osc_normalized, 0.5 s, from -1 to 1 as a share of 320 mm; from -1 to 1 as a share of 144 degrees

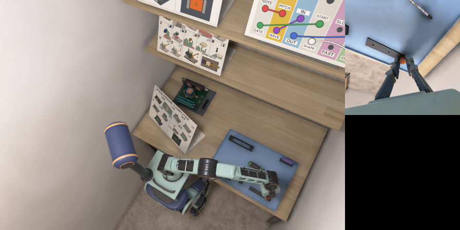R 184 -575 43, -13 -12 -98, 68 -73 0, 21. Base. Camera -139 -499 1800, 26 37 -89, 52 -83 -19

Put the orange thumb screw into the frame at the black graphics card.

[0.019, 0.035, 0.078, -0.001, -0.005, -0.012, 0.82, 0.000, 0.000, 0.000]
